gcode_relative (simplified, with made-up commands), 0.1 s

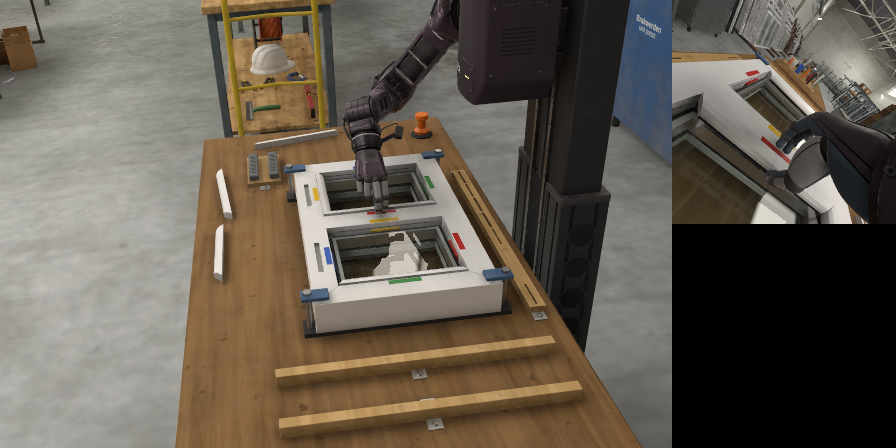R 312 63 924, 2 18 -98, 0 98 18, 30, tips 13 17 104, 20 60 105, 6 60 105, -8 35 51, -18 33 46. Base. Camera 519 1354 1675, -8 -85 -52, -99 12 -5

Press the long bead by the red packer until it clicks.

G91 G1 X0.1 Y0.8 Z3.0 A-1.8 B0.0 C0.0 S30.4
M100 (ring) 0.0 -0.2 1.4
M100 (little) 0.1 -0.4 2.3
